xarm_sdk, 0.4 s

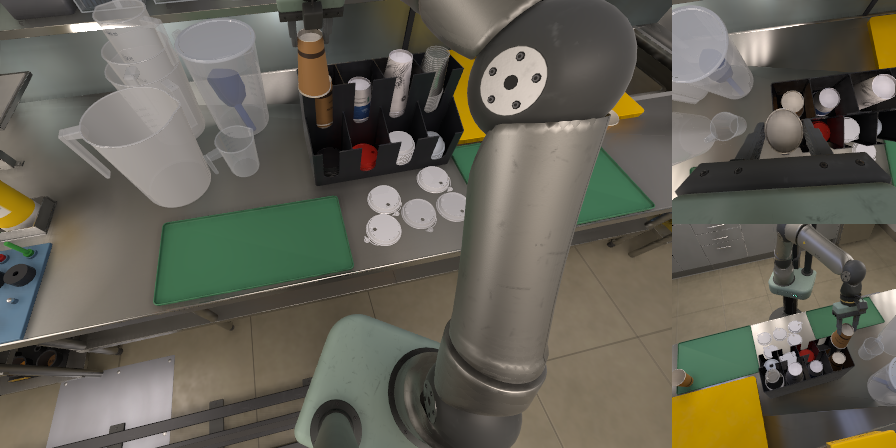R 547 433 365, 39 23 -89, 51 -86 0, 53. Base. Head 20 60. Camera -5 173 673, 47 17 -87, 35 -94 0
arm.set_servo_cartesian([546.7, 432.9, 365.1, 179.9, -26.9, 30.5])
arm.set_gripper_position(412)
base.move(0.0, 0.0, 0.0)
head.move(20.3, 60.3)

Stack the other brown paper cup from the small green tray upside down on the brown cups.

arm.set_servo_cartesian([615.4, 447.3, 361.9, 180.2, -29.9, 32.4])
arm.set_gripper_position(398)
base.move(0.1, 0.1, 0.0)
